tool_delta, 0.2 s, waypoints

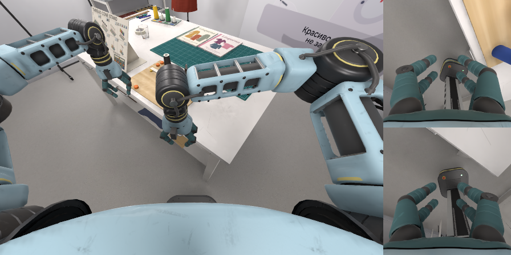R -40 395 209, -1 100 1, 99 1 -15, 37, tips 19 -27 131, 19 27 131, -19 27 131, -19 -27 131. L -314 393 448, 0 100 1, 95 0 32, 38, tips 19 27 131, 19 -27 131, -19 -27 131, -19 27 131. Base. Head 0 57. Camera 558, 0 84 54, 100 0 0

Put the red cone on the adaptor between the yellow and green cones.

R501499500500500500499t500500500i500500500m500499500r500501500 L501500501499500500499t500500500i500500500m500500500r500500500 B568594398 E501500
